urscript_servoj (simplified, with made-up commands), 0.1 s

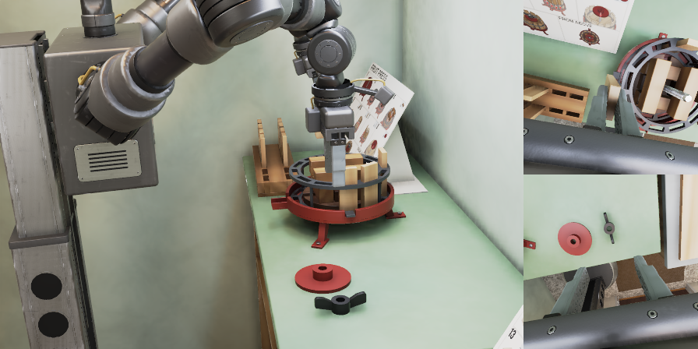R joints 139 49 -127 122 -76 27 -19, 430 -358 271, 0 0 -100, -8 -100 0, 60. L joints 129 22 -122 109 -61 15 -11, 548 181 263, 24 -1 -97, -9 -100 -1, 11. Torso joints 710. Base. Camera 141 -1444 676, 14 93 -34, 98 -17 -6
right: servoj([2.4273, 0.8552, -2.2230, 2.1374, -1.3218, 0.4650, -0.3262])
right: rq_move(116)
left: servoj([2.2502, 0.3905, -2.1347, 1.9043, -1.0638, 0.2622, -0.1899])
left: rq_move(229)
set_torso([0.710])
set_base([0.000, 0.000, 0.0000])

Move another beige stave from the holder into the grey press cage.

right: servoj([2.4257, 0.8551, -2.2236, 2.1357, -1.3212, 0.4644, -0.3278])
left: servoj([2.2238, 0.3428, -2.1497, 1.7495, -0.9646, 0.3571, -0.6453])
left: rq_move(255)
set_base([0.000, 0.000, -0.0001])
